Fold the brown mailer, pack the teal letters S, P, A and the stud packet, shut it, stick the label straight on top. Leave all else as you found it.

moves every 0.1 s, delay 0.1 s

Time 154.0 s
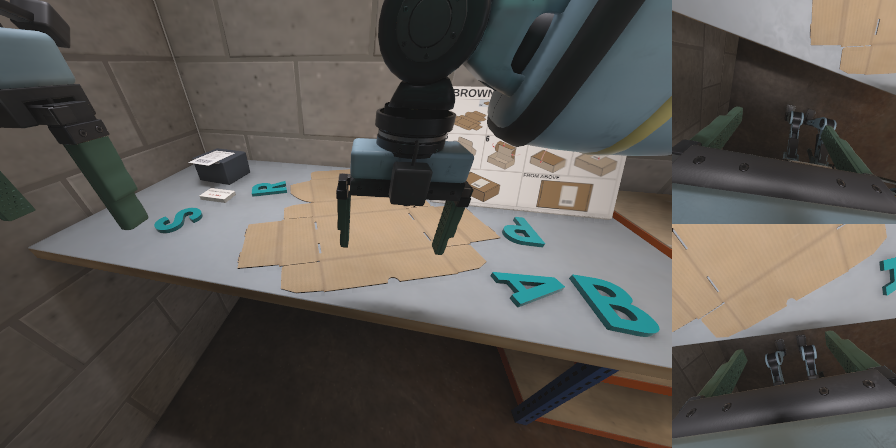C535 R519549306500600499599500489110e587510275 L441527292501600499599499489110e378510266

hold
R500499500 L500499500
R500495500e499501501 L500495499e500496500
R500491500e499501502 L500491499e500492499
R500488499e498498502 L500488499e500488498
R500484499e498493500 L500485500e501484497
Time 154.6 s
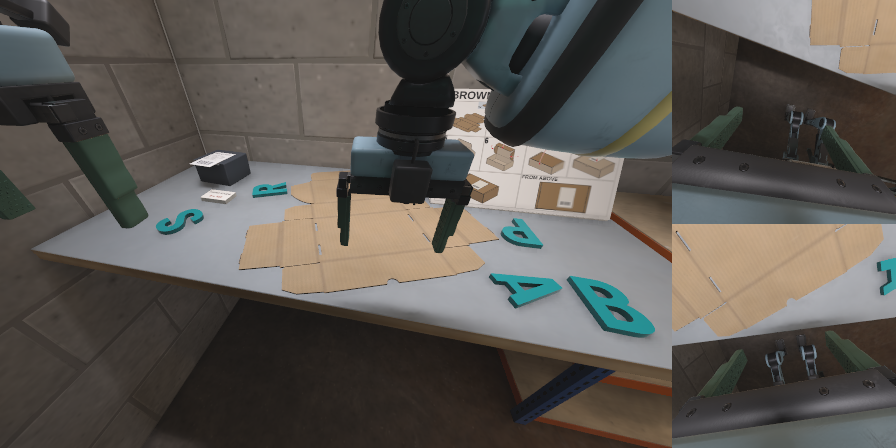C535 R519549307500600500599500488110e587512276 L442527292501600500599499489110e378510267

R500480500e497490499 L500481500e501481497
R500478500e496488499 L500477500501500500500e502480498
R500476500501500500500e496486499 L500476500e502479498
R500478500e497485498 L500477500e502478497
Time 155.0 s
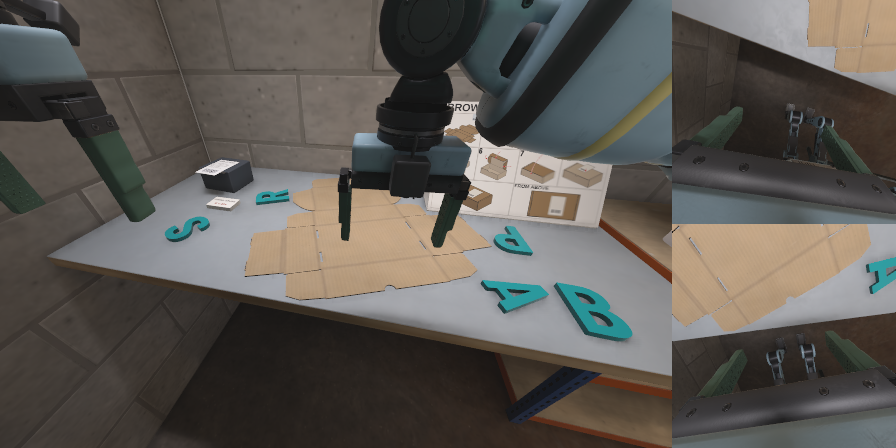C535 R519548309500600500599500488110e585516278 L442527295501600500599499489110e379510268

R500480500e497485498 L500480500e501480497
R500481500e497486499 L500481500e501481498
R500480500e497484498 L500481500e501480497
R500482500e497485498 L500482500e501481497
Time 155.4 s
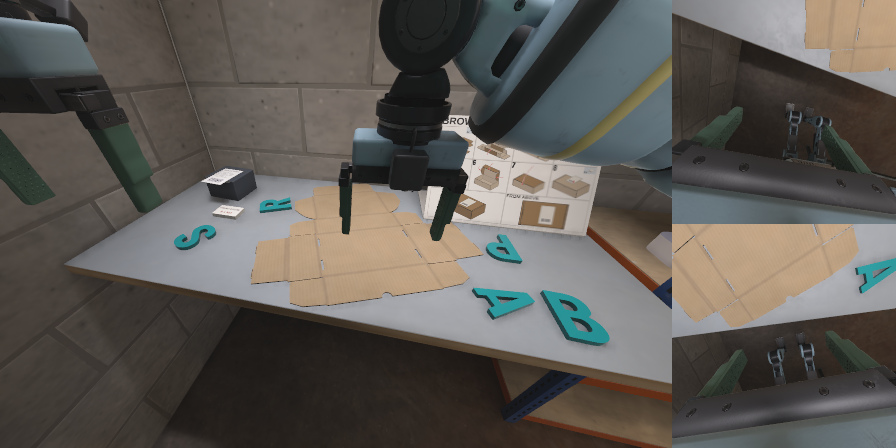C535 R520548312500600500599500488110e584519280 L442526297501600500599499489110e380510270

R500483500e497486499 L500482500e501483498
R500482500e497486499 L500482500e501482498
R500482500e497485499 L500482500e501482498
R500482500e497484498 L500482500e501482498
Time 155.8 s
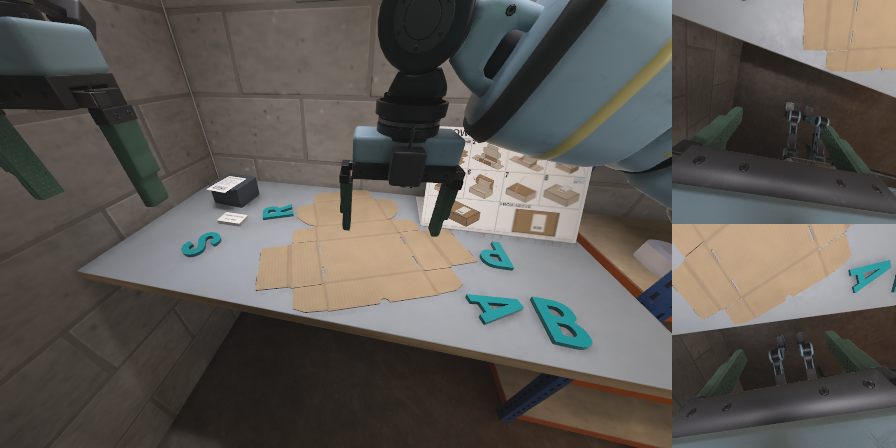C535 R520547314500600500599500488110e584520281 L442526299501600500599499489110e381510271

R500483500e498485499 L500483500e500482498
R500481500e497484499 L500481500e500480498
R500477500e497481498 L500478500e501478497
R500478500e497482498 L500478500e501479497
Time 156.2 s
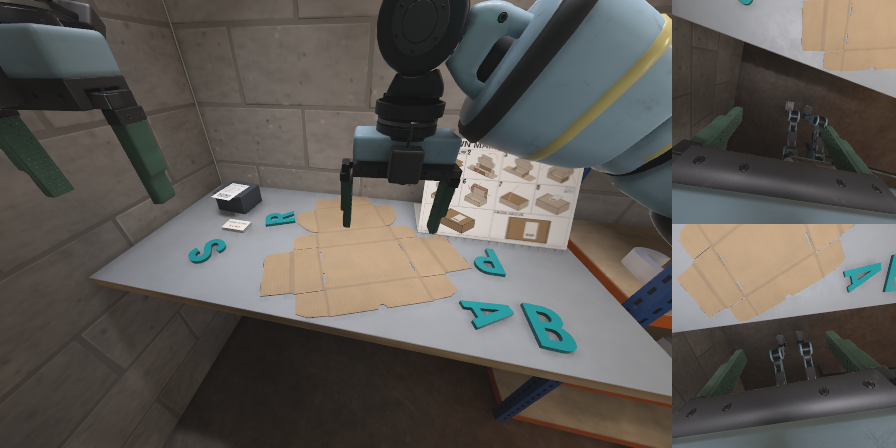C535 R520548316500600500599500489110e583522283 L443526302501600500599499489110e382510272

R500480500e498483498 L500480500e501480498
R500479500e497481498 L500479500e501479497
R500481500e498482497 L500481500e500481497
R500482500e498483498 L500481499e500482498
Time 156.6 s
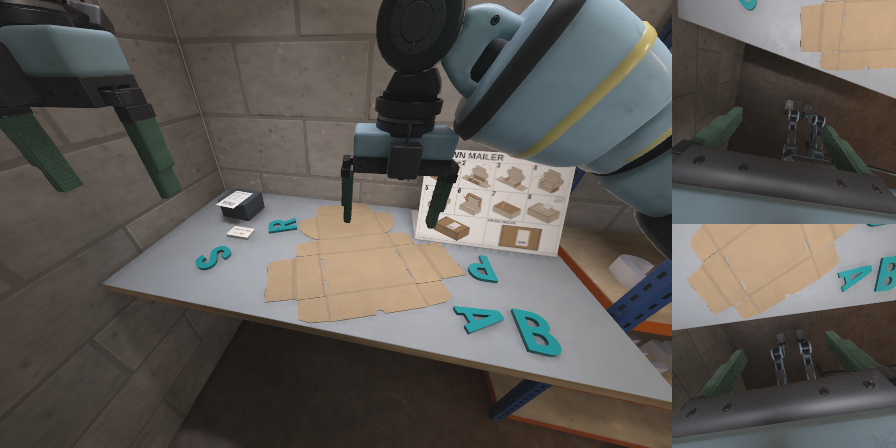C535 R520547319500600500599500488110e582523285 L443526304501600500599499489110e382510273

R500479500501500500500e497481497 L500479499e501479497
R500478499e497481496 L500479500501500500500e501479497
R500479499e497481496 L500479499e501480497
R500479500e496480496 L500480499e501480497
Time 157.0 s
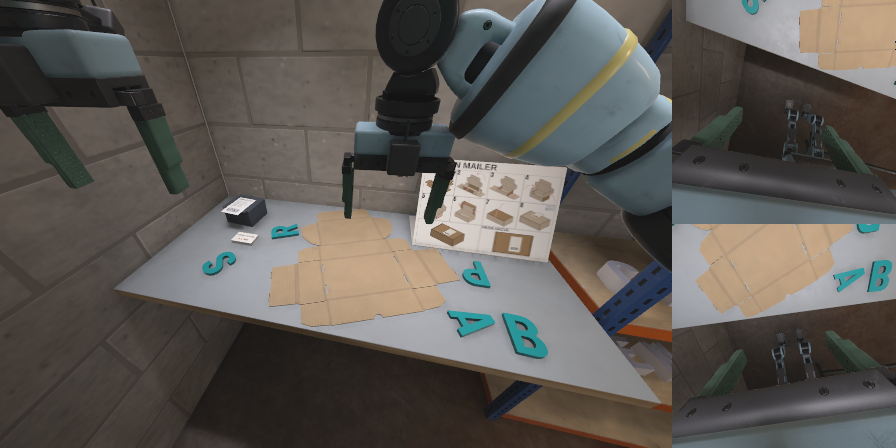C535 R521548322500600501599500488110e582524287 L443527307501600501599499489110e383510276

R500480500e496481495 L500480500e501480497
R500478500e496479494 L500478500e501478496
R500477500e496477493 L500477499e501477495
R500479499e495478492 L500479499e502478495
